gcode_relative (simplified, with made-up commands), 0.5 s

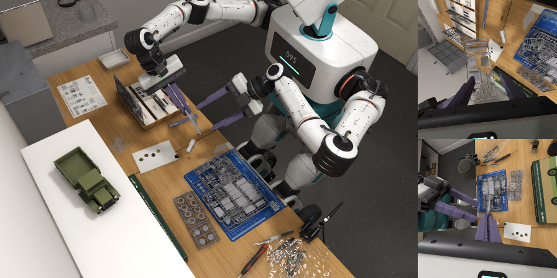R 512 -36 293, -32 35 -88, 92 -10 -38, 3. L 446 -10 250, 70 -34 -63, -27 69 -68, 74. Base. Camera 856 643 1127, -33 -52 -79, -86 51 2

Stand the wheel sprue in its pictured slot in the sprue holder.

T1 G91 G1 X8.2 Y-101.3 Z-57.2 A-17.9 B-7.1 C8.4 S0.2
T2 G91 G1 X59.9 Y85.2 Z-62.5 A-4.0 B24.5 C14.1 S73.1
